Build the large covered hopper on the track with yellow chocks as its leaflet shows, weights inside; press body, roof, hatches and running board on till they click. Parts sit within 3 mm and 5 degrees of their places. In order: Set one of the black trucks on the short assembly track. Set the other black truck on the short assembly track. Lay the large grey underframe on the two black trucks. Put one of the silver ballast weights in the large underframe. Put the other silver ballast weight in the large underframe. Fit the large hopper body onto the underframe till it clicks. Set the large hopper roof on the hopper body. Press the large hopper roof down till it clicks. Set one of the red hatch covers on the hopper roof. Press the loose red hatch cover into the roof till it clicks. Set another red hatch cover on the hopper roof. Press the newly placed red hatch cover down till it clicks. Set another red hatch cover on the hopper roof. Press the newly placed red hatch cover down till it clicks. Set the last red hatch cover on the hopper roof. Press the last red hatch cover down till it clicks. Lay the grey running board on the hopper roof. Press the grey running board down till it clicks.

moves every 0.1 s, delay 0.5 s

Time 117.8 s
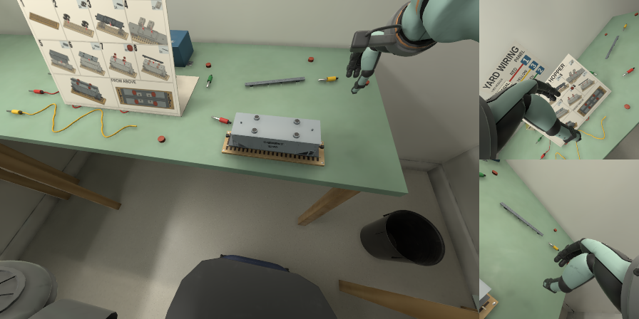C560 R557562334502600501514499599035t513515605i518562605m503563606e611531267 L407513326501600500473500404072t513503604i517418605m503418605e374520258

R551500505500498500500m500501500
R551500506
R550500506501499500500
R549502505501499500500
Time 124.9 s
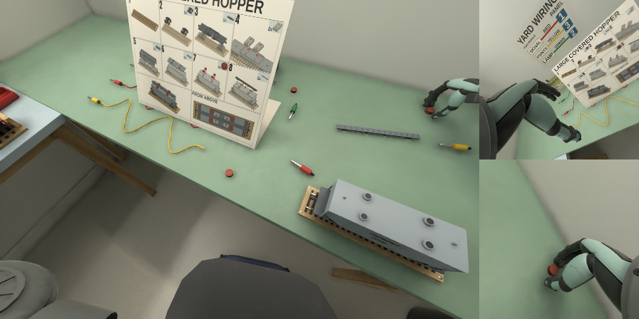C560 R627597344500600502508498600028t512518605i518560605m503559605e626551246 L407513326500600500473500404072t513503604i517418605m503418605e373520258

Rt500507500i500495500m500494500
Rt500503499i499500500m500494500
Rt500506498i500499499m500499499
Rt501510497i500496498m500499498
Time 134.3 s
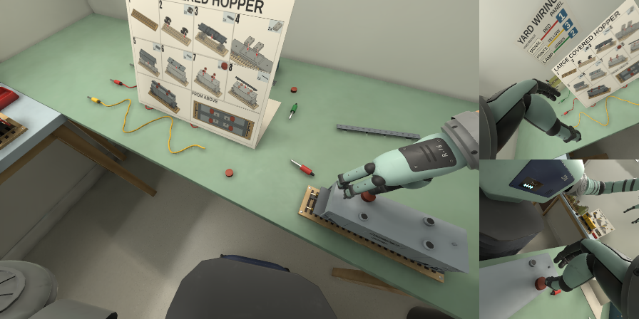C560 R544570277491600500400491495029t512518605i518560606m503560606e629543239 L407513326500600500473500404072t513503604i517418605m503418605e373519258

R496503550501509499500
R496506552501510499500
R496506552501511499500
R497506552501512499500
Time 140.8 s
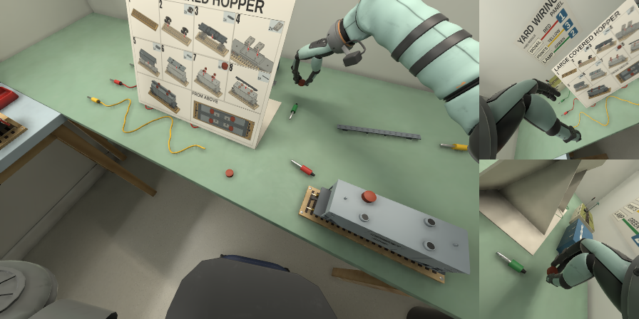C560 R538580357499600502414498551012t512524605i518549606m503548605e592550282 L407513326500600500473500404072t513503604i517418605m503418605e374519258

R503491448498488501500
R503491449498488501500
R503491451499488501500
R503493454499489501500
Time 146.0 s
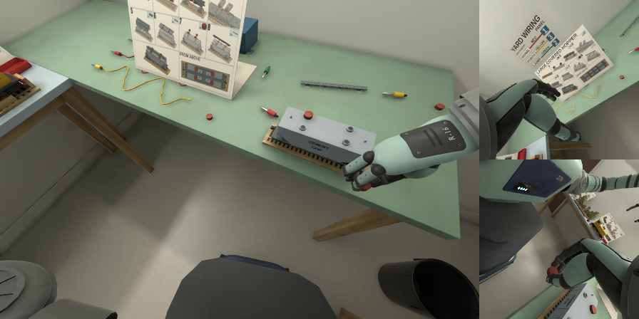C560 R542564277498600500400498496013t512523605i518549606m503548605e627539245 L407513326500600500473500404072t513503604i517418605m503418605e373519258

R512502535501515499500
R513503536501516499500
R512504535501516500500
R511505533501515500500
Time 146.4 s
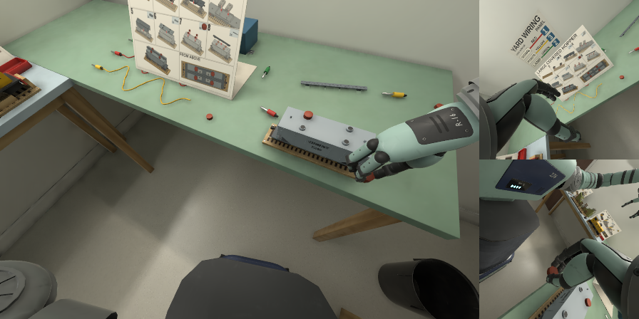C560 R544562283498600500400498504012t512523605i518549606m503548605e626538246 L407513326500600500473500404072t513503604i517418605m503418605e373519258

R510507530501513499500
R508510524501511499500
R507511518501509500500
R504511510501505500500
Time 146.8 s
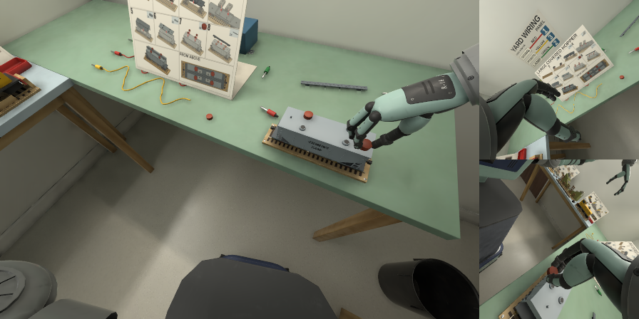C560 R549563299499600500403499526012t512523605i518549606m503548605e625540249 L407513326500600500473500404072t513503604i517418605m503418605e373519258

R502509503
R500504499500501500500
R500500498500501500500
hold
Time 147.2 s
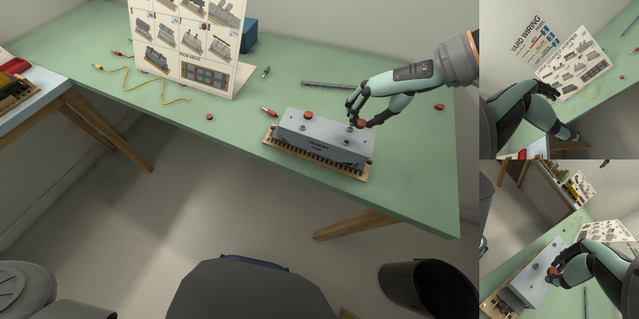C560 R553567310499600500409499541012t512523605i518549606m503548605e624541251 L407513326500600500473500404072t513503604i517418605m503418605e373519258

hold
R499501499
R497503499
R498503499
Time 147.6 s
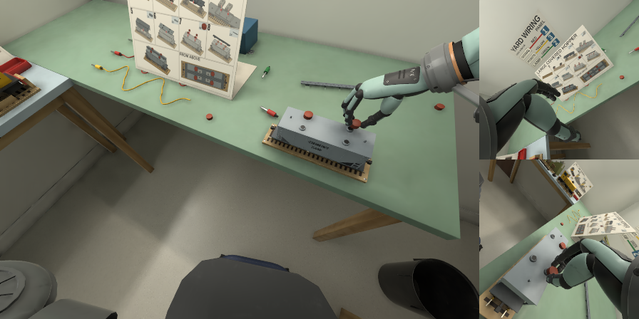C560 R553571313499600500411499546012t512523605i518549606m503548605e623544252 L407513326500600500473500404072t513503604i517418605m503418605e373519258

R499502499
R500502499
R500502499
R500502499
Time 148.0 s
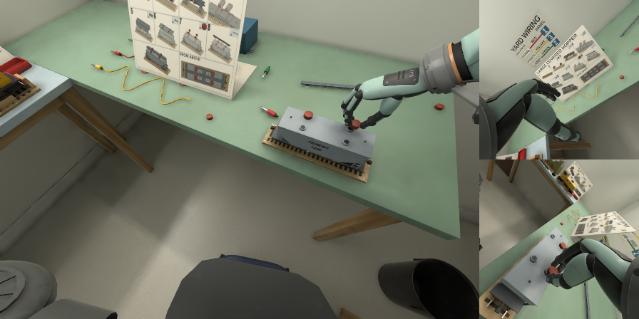C560 R553571313499600500411499546012t512523605i518549606m503548605e624544252 L407513326500600500473500404072t513503604i517418605m503418605e373519258

R501502499
hold
hold
R500499499t500508498i499494498
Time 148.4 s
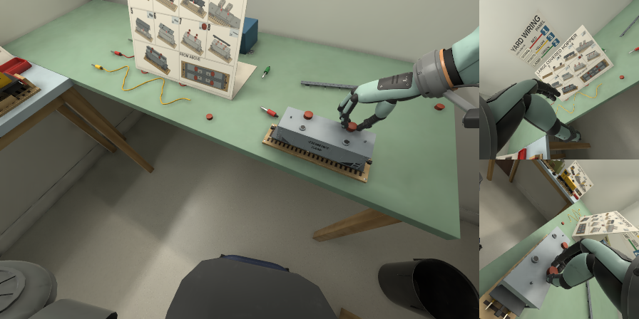C560 R553573313499600500411499546012t512523605i518549606m503548605e623545252 L407513326500600500473500404072t513503604i517418605m503418605e373519258

Rt500503500i500498500m500499500
R501498499t500499500i500501500m500501500
R502498498t500499500i500501500m500502500
R502498498t500498500i500502500m500502500
R502497498t500497500i500502500m500503500
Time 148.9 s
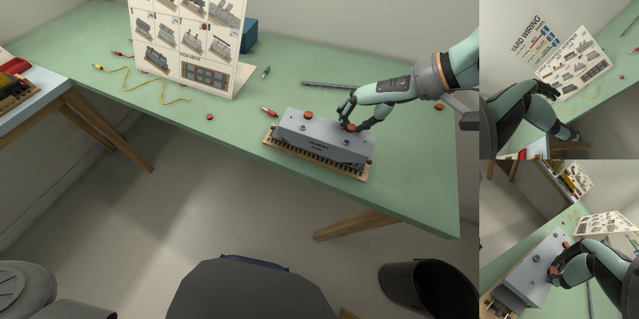C560 R553574313499600500411499546013t512523605i518549606m503548605e624545252 L407513326500600500473500404072t513503604i517418605m503418605e373519258

R501494499t500495500i500507500m500507500
R500492499t501494500i500511499m500510500
R496491502501500502500t501498500i500509499
R492491505502500504500t501500499i500504499
R490494505502500504500
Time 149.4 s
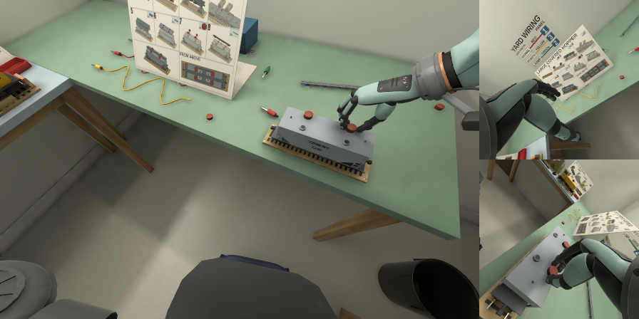C560 R553574313499600500411499546016t512522605i518551606m503550606e624545252 L407513326500600500473500404072t513503604i517418605m503418605e373519258

R491498505502500503500i500499500
R495500503501500502500i500499500
R498502500
R500504498
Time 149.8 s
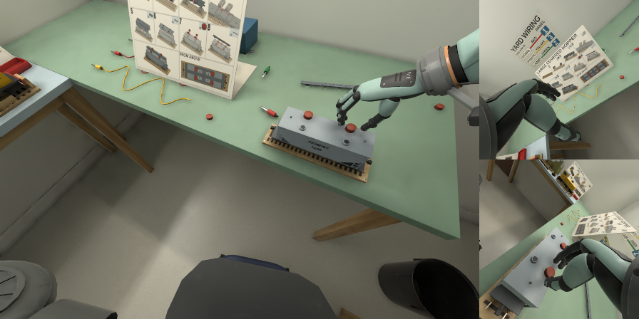C560 R552571314498600501411498546031t512517605i518561606m503559606e623544252 L407513326500600500473500404072t513503604i517418605m503418605e373519258

R500504498
R500505499
R500506500t501500501
R501507500
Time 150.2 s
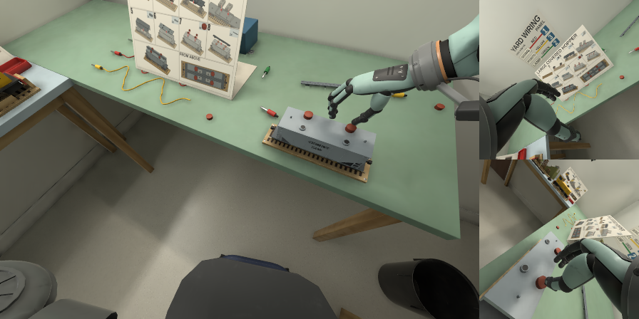C560 R549570316493600503411493546030t513518604i518561605m503560606e622546255 L407513326500600500473500404072t513503604i517418605m503418605e373519258

hold
hold
hold
R500504499
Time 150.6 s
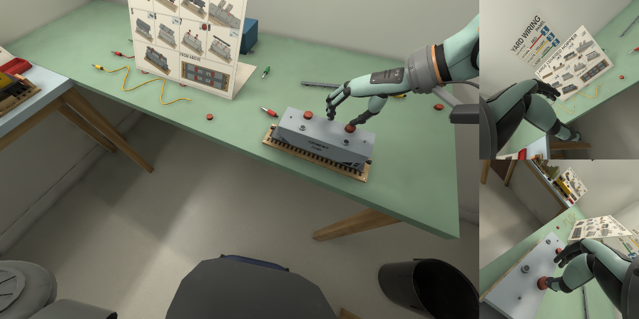C560 R548572316493600503411493546030t512518604i518561605m503560606e622547255 L407513326500600500473500404072t513503604i517418605m503418605e374520258

R500501499t502500501
R501497499
R501494499
hold
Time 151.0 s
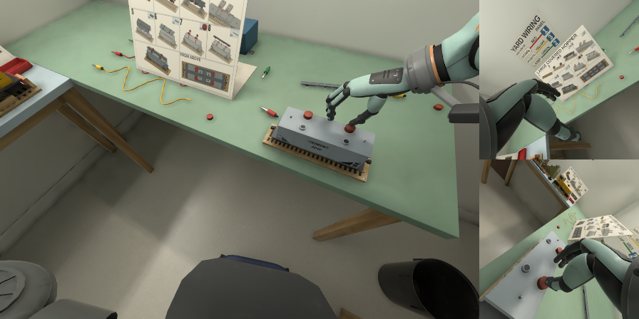C560 R549572317494600503411493546029t512519604i518561605m503560606e622547256 L407513327500600500473500404072t513503604i517418605m503418605e374520259

R500496498t499500499
hold
hold
R503493498500501500500 L505505500t500497500i500503500m501503500
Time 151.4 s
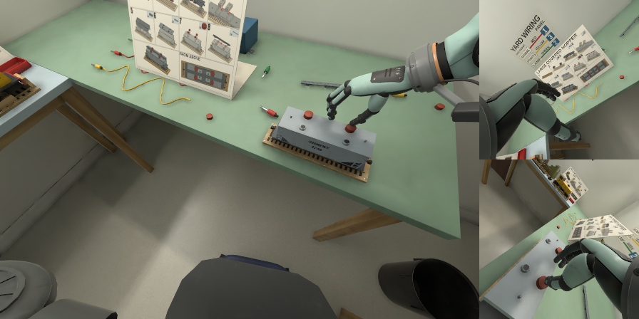C560 R549571316494600503411493546029t513519605i518561605m503560606e622546255 L407513326500600500473500404072t513503604i517418605m503418605e373519258

R508487496500503500500 L510511501t500491500i500508500m501509500
R518485492500506500500 L516517502500499500500t500487500i500512500m500512500
R529484488500510499500 L522523504500498500500t500488500i500512500m500512500
R538483485500514499500 L529529506500498500500t500488500i500512500m500512500
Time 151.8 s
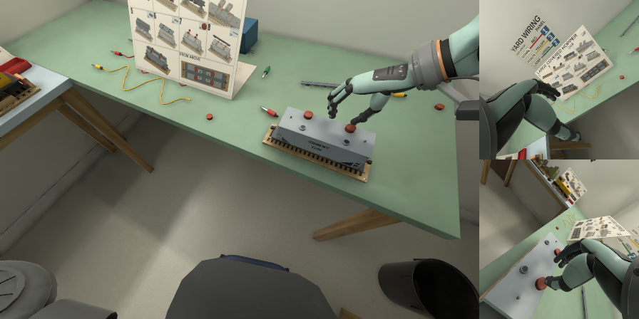C560 R548570316493600503411493546029t513519604i518561605m503560606e622546255 L407513326500600500473500404072t513503604i517418605m503418605e373519258

R543482482499517499500 L533534507501498500500t500496500i500503500m500501500e501512512
R543482482499518499500 L534536508501497499500t501485498i500509499m500504499e503517519
R540483484499518499500 L534536509500497499500t500499500i500503500m500503500e505520524
R539483485498518499500 L534536509500497499500t500495499i500505499e509523529
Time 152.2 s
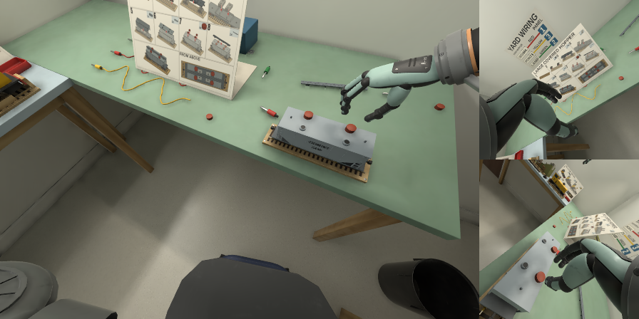C560 R554565314494600503415493552029t513519604i518561605m503560606e624542251 L413519328500600500474500403053t513494604i517428605m503428605e373522260

R539483484498518499500 L535537509501497499500t501485497i500512498m500508499
R539484484498518499500 L535537509501497500500t500502500i500499500m500501500
R539483484499518499500 L535535509501497500500
R540483484499518499500 L535535509501497500500
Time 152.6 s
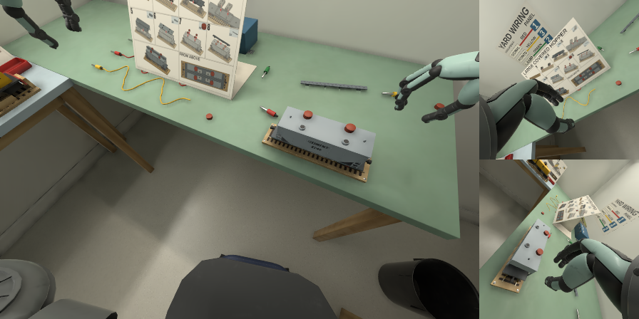C560 R574557306496600504434494575029t513519604i518561605m503560606e630529227 L428537333500600500479500402031t513481604i517439605m504435605e374528267

R540482483498518499500 L534536509501497499500
R539483484498517499500 L534537510501497499500e525530527
R537484485499515499500 L533536510500497500500e527531525
R532486486499512499500e494494488 L530534509500497500500e526528520
